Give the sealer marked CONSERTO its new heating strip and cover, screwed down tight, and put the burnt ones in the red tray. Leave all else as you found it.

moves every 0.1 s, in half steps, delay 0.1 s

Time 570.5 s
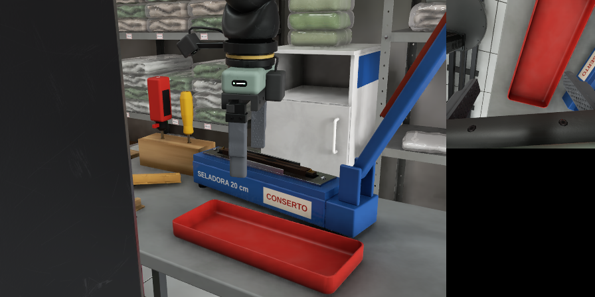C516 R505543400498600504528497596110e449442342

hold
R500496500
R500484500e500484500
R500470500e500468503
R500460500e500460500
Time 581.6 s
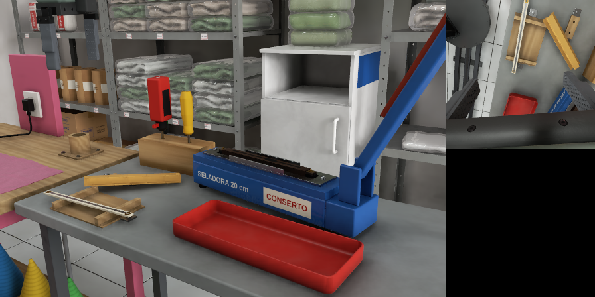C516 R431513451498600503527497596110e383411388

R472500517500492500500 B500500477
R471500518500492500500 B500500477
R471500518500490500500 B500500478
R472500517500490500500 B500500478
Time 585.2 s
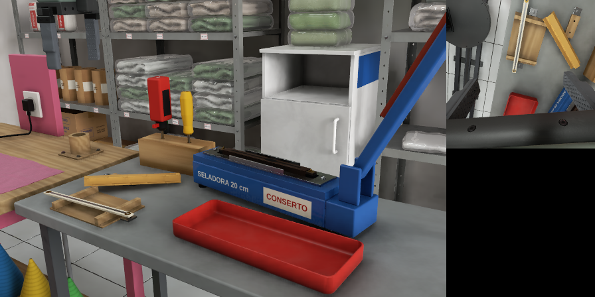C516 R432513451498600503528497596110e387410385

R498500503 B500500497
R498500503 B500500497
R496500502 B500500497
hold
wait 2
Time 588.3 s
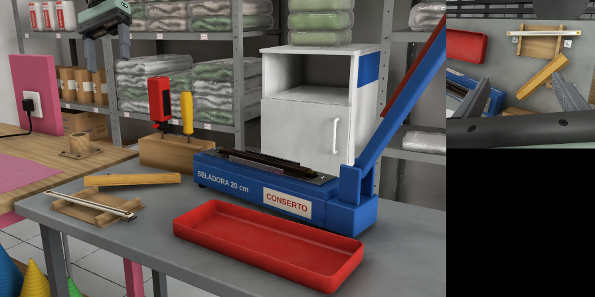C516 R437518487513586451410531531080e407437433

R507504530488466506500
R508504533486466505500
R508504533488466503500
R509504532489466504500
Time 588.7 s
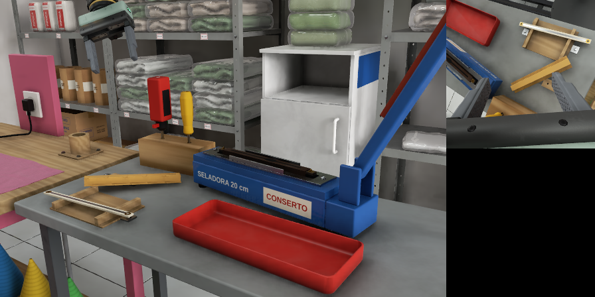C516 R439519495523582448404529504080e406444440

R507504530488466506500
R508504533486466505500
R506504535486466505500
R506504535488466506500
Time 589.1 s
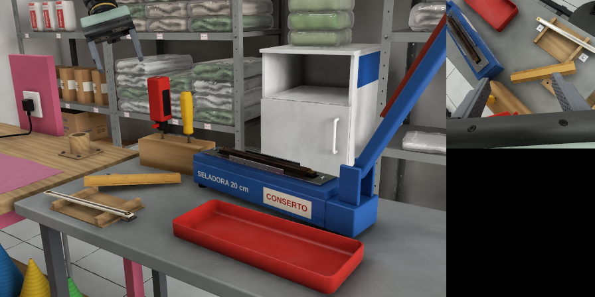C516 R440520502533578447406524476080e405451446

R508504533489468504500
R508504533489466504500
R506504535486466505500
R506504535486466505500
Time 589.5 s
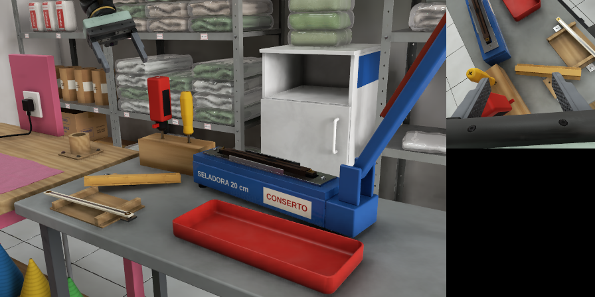C516 R442520510544575450415516450080e403457451

R506506535489466504500
R506504535489466504500
R506502535488466506500
R506506535486468505500
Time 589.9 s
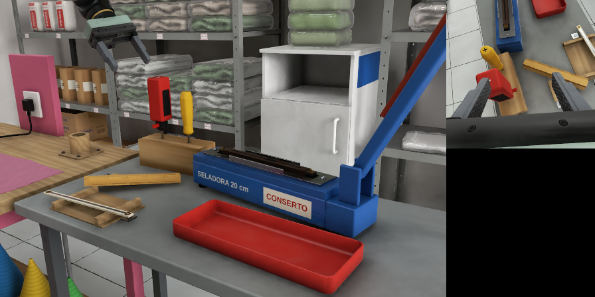C516 R443521517553572456431507428080e401463455

R506504529490472503500
R504504521493480502500
R503498510497490500500
R500500503
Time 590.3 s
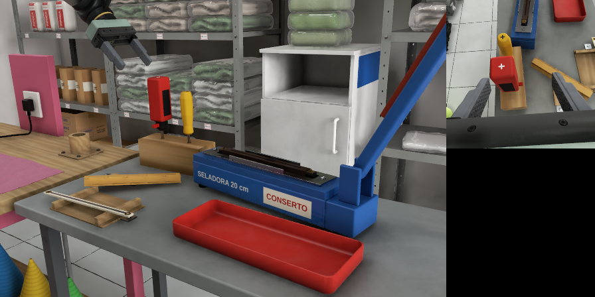C516 R444522523559571461445500417080e399467457

hold
hold
R513512520
R526528535499498502500
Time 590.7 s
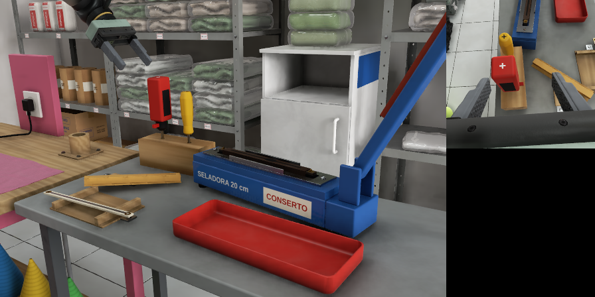C516 R445522524559571462445500416080e399467457

R533558522499498502500
R536578499
R535590486
R533596482e532516494
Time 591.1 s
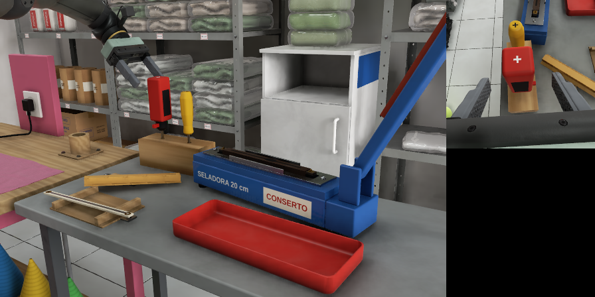C516 R452536527559571462446500416080e401481461

R527592480
R522584484
R514568498
R510552507
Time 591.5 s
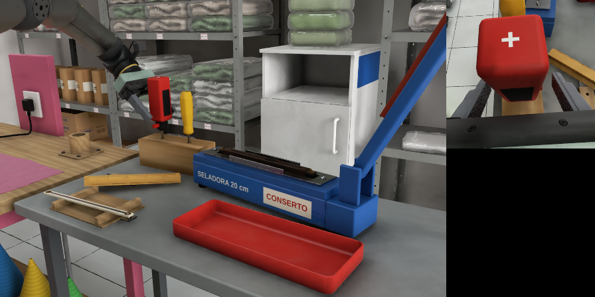C516 R458556523559571462446500416080e406486461

R509528514
R511508518
R511500518
R508498513
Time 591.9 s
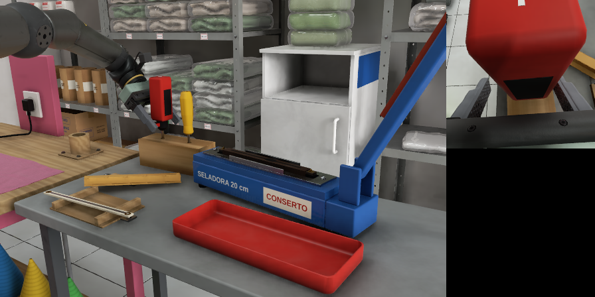C516 R460561527559571462446500416080e405498463

R500488497
R489476482502500501500
R487448480504500505500
R488424489506500509500
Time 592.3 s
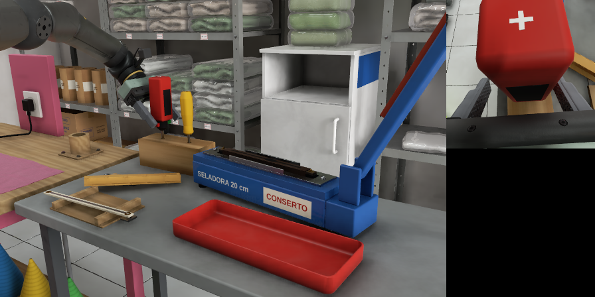C516 R459557525558572462446500416080e406495462

R493430492511500516500
R495456496516500525500
R498480499518500529500
R497496500518500529500
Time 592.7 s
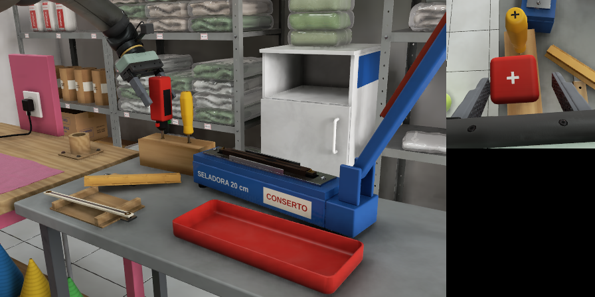C516 R458544524547583470446500416080e411475456

R497504500518500529500
R499504502517500530485
R499504502517500530500e548488469
R498504503518502529500
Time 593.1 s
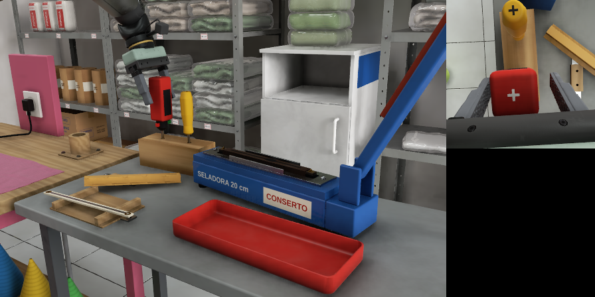C516 R457545524527594482446500416065e419469450

R499504502518502529500
R499504502518500529500
R498502499516500525500
R497500500514500518500
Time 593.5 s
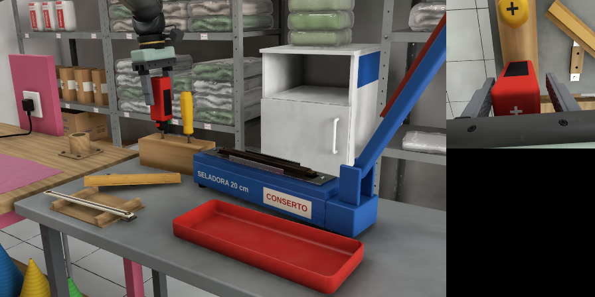C516 R457545524506600495446500416065e429467443

R499500502507500510500
hold
hold
hold
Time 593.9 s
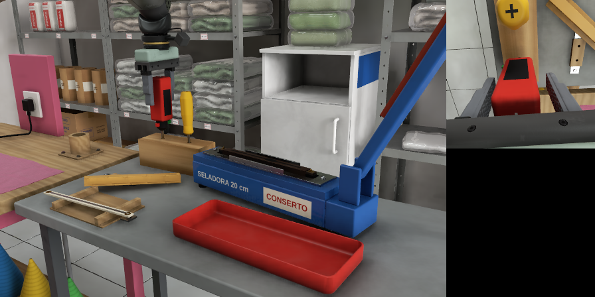C516 R457545525499600500446500416065e433466440

R500510500
R500520500
R501524498
R501520498
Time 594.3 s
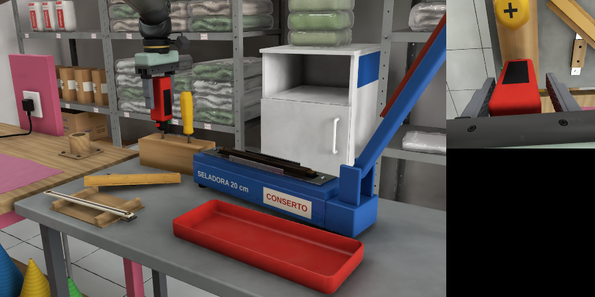C516 R457548524499600500446500416065e433467440

R500512500
hold
hold
R501498498500500500460
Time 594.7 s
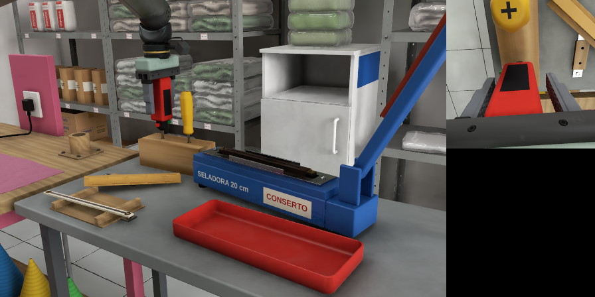C516 R457550524500600500446500416065e433468440

R500500500500500500460
R500500500500500500460
R500500500500500500490
R500500500500500500490
R500500500500500500490
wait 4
R500486500
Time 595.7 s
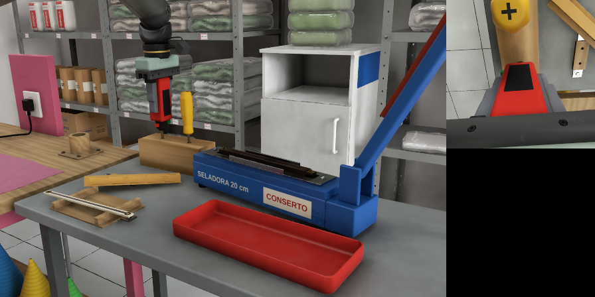C516 R457550524500600500446500416042e433468440

R500466500
R498442499
R498426499
R500422500
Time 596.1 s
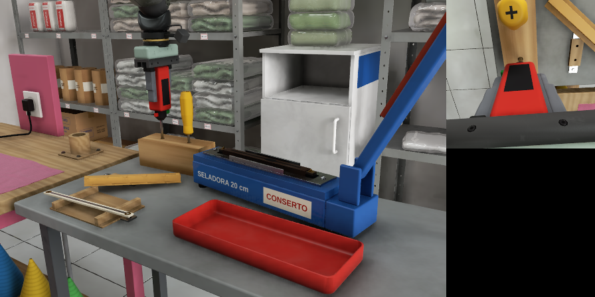C516 R457542524500600500446500416042e432465439

R498428499
R493442490
R482458477
R473474460
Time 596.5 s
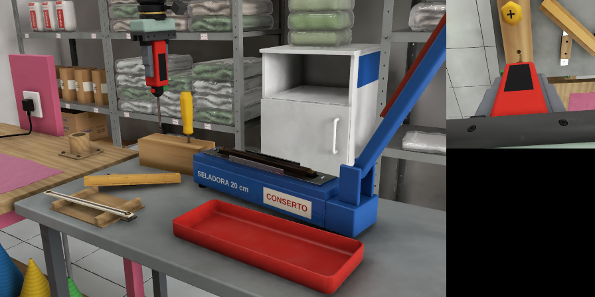C516 R455527522500600500446500416042e430459437

R464488448
R464496448e499448452
R471498458e500464463
R485498476
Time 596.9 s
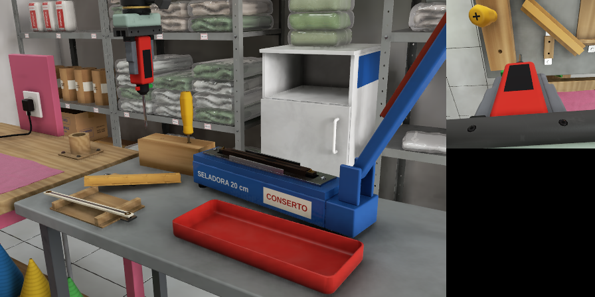C516 R448525512500600500446500416042e429446427

hold
hold
hold
R522498484
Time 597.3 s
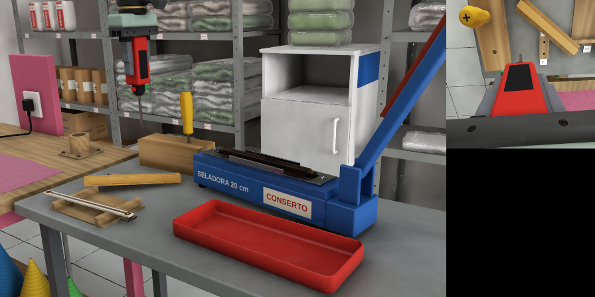C516 R447525510500600500446500416042e429444424

R547498468
R570496453500502500500
R584496445
R592498444500506500500
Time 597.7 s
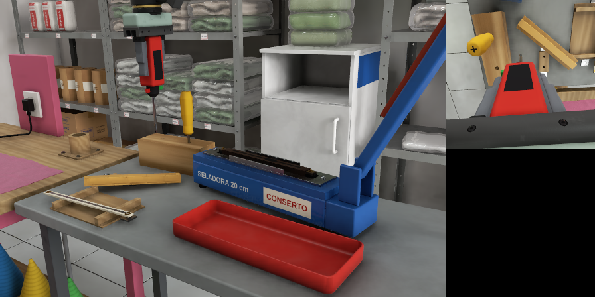C516 R459525502500600500445500416042e433443420

R596498449500512500500
R595498457500518500500
R594498461500520500500
R580498470500518500500
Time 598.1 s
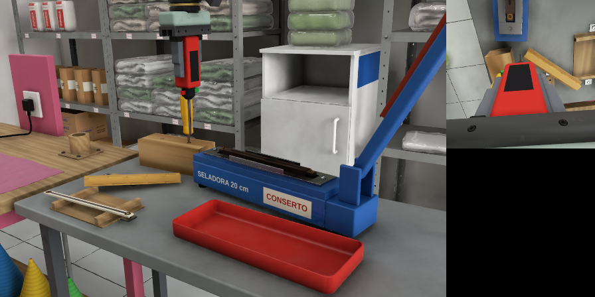C516 R480525491499600500437500423042e439445414

R558498479498516499500
R530498490
hold
R500498500
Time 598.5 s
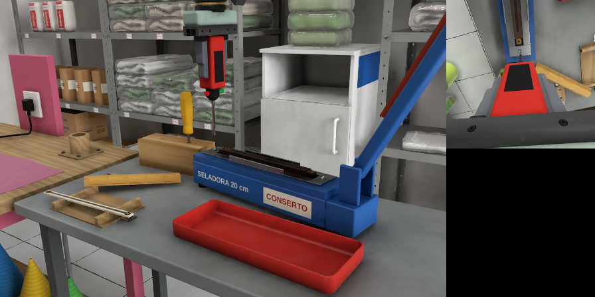C516 R491525488500600499430499429042e443449413

hold
R500500500
R500512500e509508494
R502526501e512512497
R502530501e507510500
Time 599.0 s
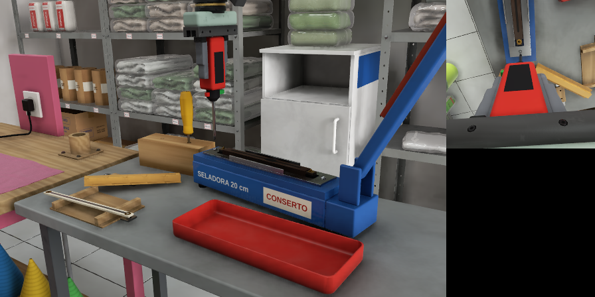C516 R491526488500600499430500429042e444449413

R499524502e503506502
R500520500
R500516500
hold
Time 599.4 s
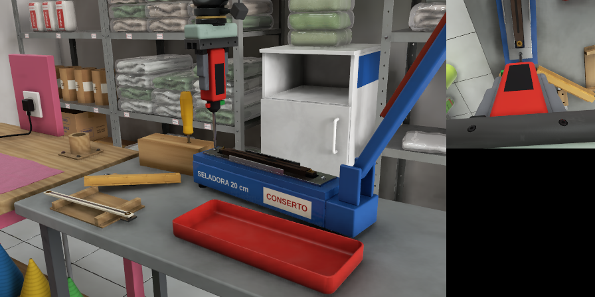C516 R491532488500600499430499429042e445451413

hold
R500514500502500501500
hold
hold
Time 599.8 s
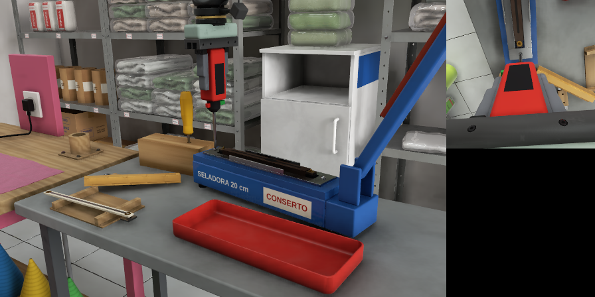C516 R491531488500600500430500429042e445451413

hold
hold
hold
hold
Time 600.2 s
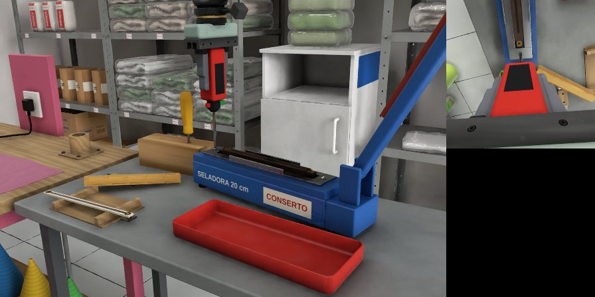C516 R491531488500600500430500429042e445451413

hold
hold
hold
hold
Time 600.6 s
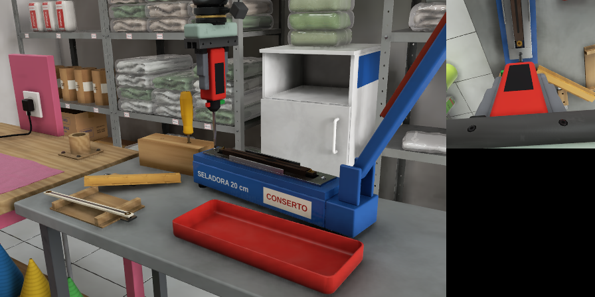C516 R491531488500600500430500429042e445451413

hold
hold
hold
hold
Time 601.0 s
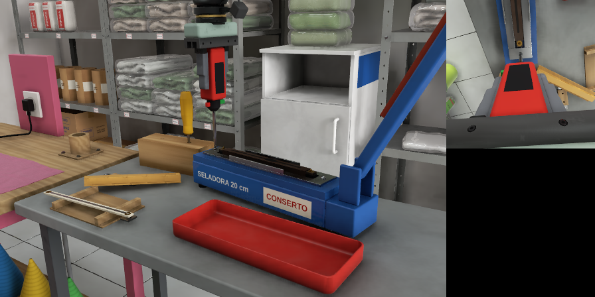C516 R491531488500600500430500429042e445451413

hold
hold
hold
hold
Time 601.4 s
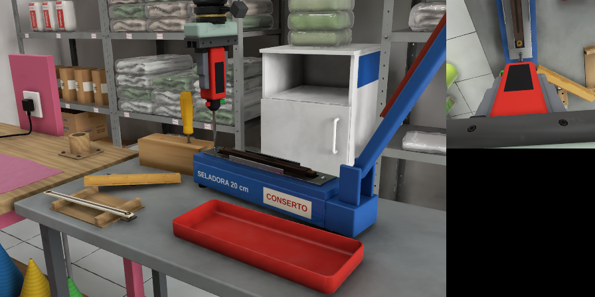C516 R491531488500600500430500429042e445451413

hold
R502520501
hold
R499520502
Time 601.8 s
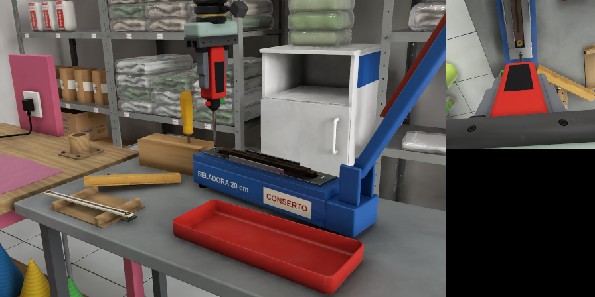C516 R491531488500600500430500429042e445451413

hold
hold
hold
R500518500
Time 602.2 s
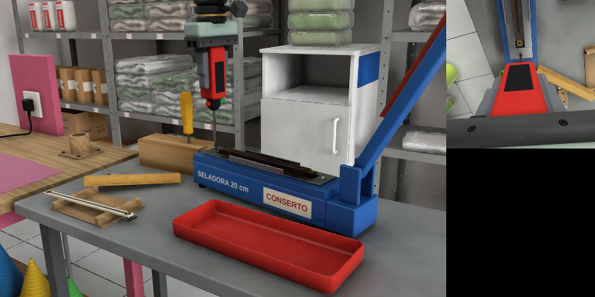C516 R491531488500600500430500429042e445451413

hold
hold
hold
hold
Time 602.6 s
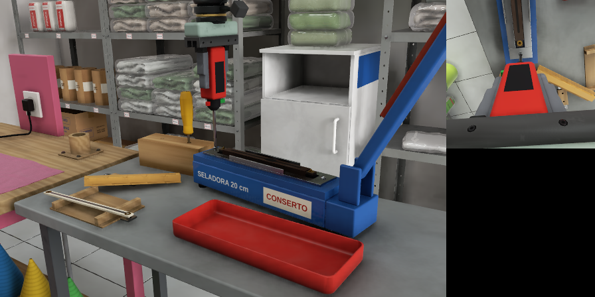C516 R491531488500600500430500429042e445451413

hold
R500508500
R500498500
R500480500
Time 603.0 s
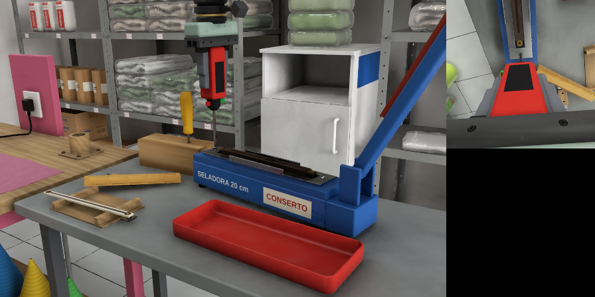C516 R491531488500600500430500429042e445451413

R504462495
R524464475
R548476453
R564488438
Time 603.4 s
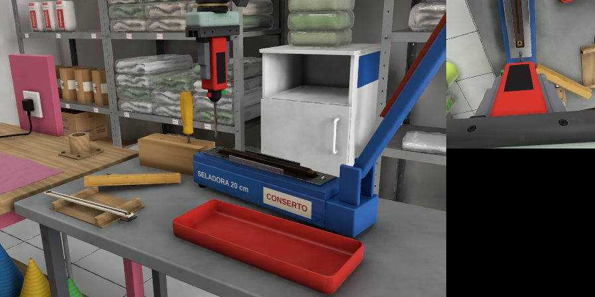C516 R493525486500600500430500429042e445449411

R568496433
R567500431
R569498429
R569500429
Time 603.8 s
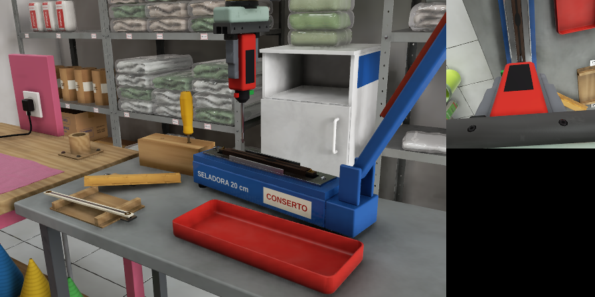C516 R508524471499600500430500429042e450450404

R569500432
R569500432
R570500430
R569500432
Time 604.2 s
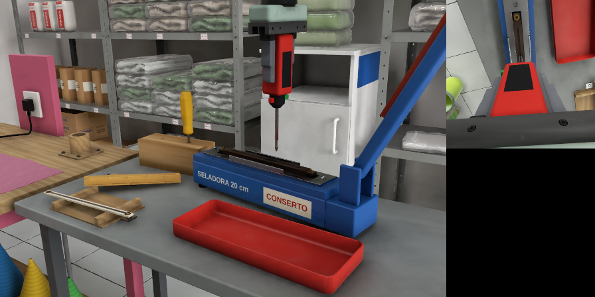C516 R524524455499600500430500429042e455454398

R565500434
R551502449
R536506465
R518504483
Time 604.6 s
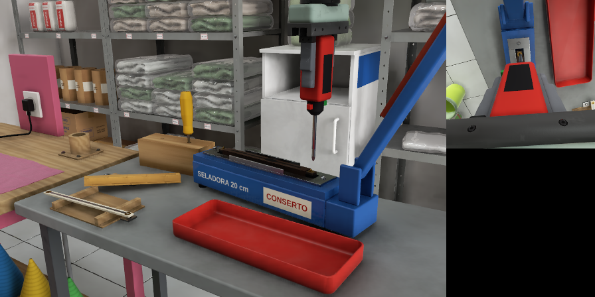C516 R538524441499600500430500429042e461463395

hold
hold
hold
R502514501
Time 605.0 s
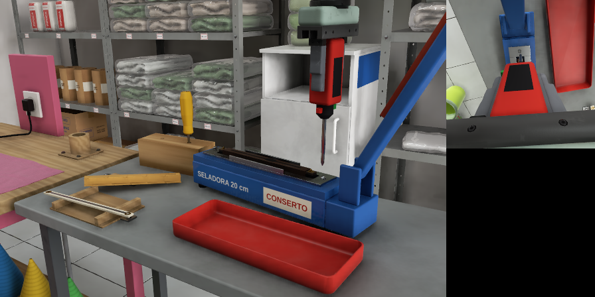C516 R540525439500600500430500429042e462465395

R502528501
R502530501
R502522501
R502520501e504512491
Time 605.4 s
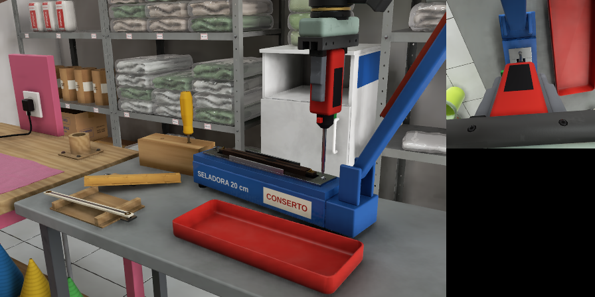C516 R540530439500600500430500429042e462466394

R500516500e504508491
R500518500e502504494
Re501504498
hold
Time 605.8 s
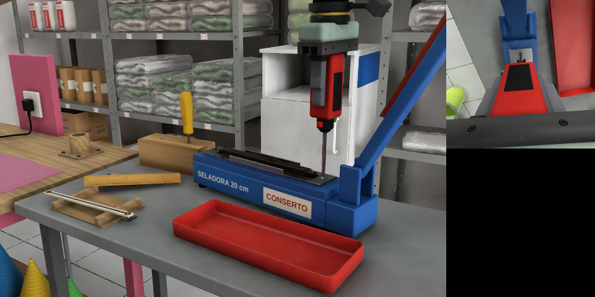C516 R541531439500600500430500429042e463467394

hold
hold
hold
hold
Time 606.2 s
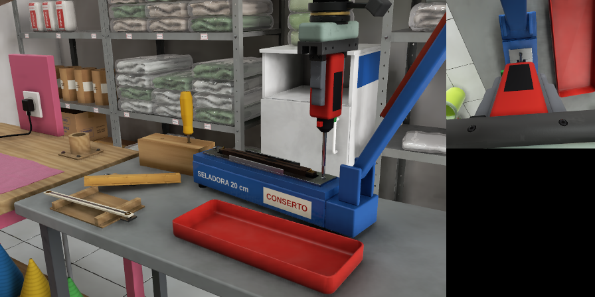C516 R541531439500600500430500429042e463467394

hold
hold
hold
hold
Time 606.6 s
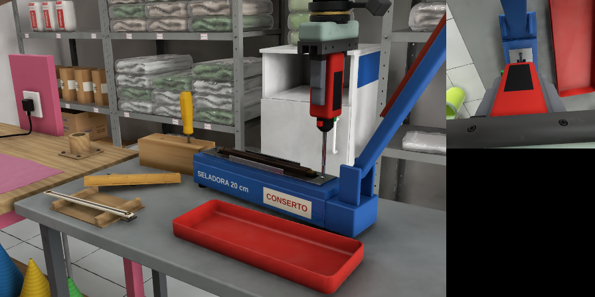C516 R541531439500600500430500429042e463467394

hold
hold
hold
hold
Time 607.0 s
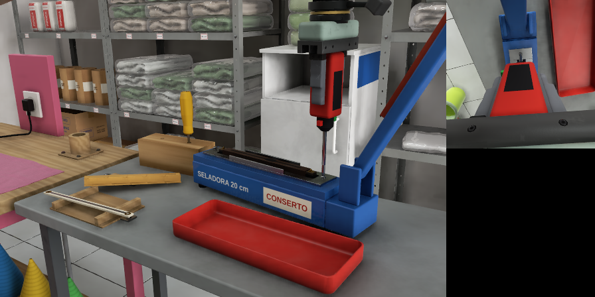C516 R541531439500600500430500429042e463467394

hold
R500522500
hold
hold
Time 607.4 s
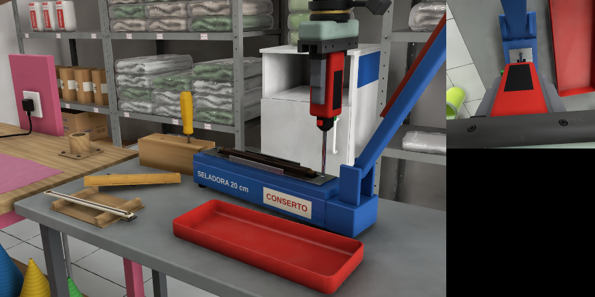C516 R540531439500600500430500429042e463467394

hold
R502522501
hold
hold
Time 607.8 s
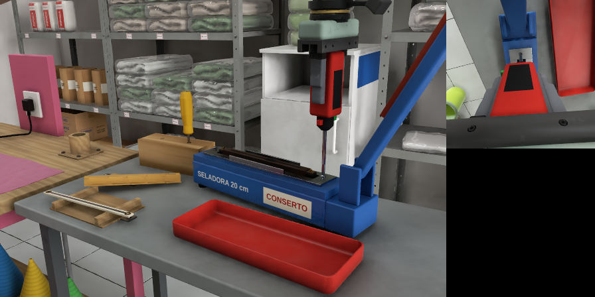C516 R541530439500600500430500429042e463467394

hold
hold
R500522500
hold
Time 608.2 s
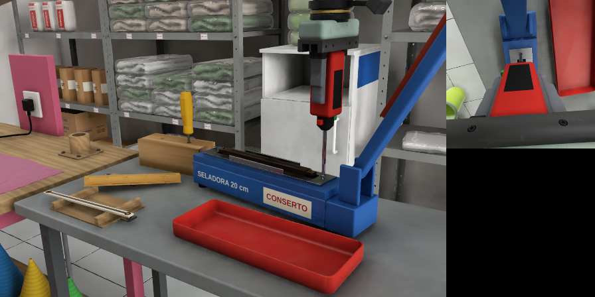C516 R541530439500600500430500429042e463467394

hold
hold
hold
hold
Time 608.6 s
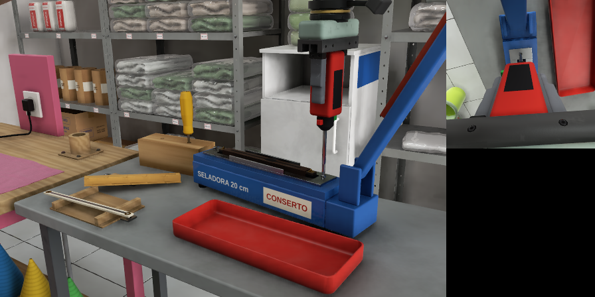C516 R541530439500600500430500429042e463467394

hold
hold
hold
R500512500
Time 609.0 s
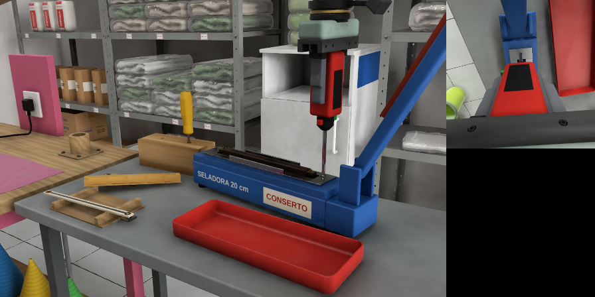C516 R541530439500600500430500429042e463467394

R499500502
R495480504
R486462509
R460466530500496500500
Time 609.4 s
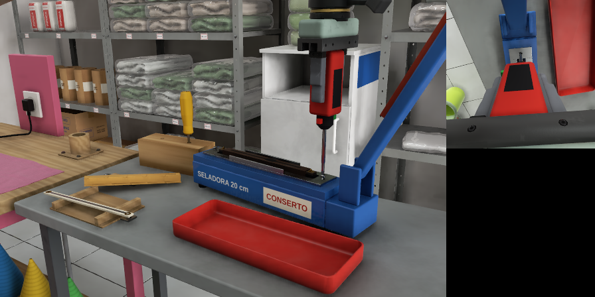C516 R540529440500600500430500429042e462466394

R432486554500494500500
R418496566500494500500
R415496566502494501500
R415498566502492501500
